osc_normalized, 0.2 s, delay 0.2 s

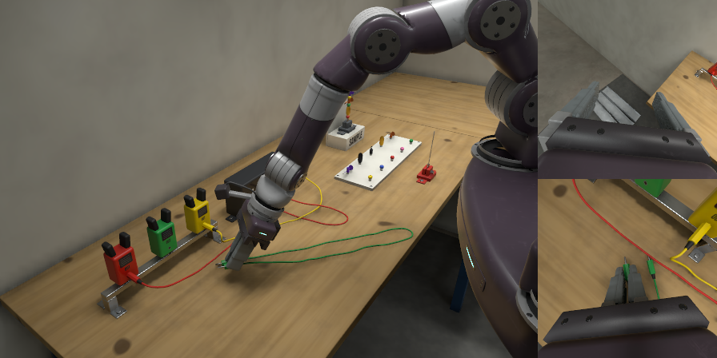R 545 -58 46, 44 22 -87, 45 -89 0, 10. L 302 422 231, 82 21 -53, 25 -97 0, 94. Base. Camera 288 582 622, 24 -84 -49, -97 -26 -2

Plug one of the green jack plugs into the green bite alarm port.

[0.114, 0.116, 0.109, -0.001, -0.005, -0.344, 1.00, -0.003, 0.002, 0.000, 0.000, 0.000, 0.000, -1.00, 0.000, 0.000, 0.000]
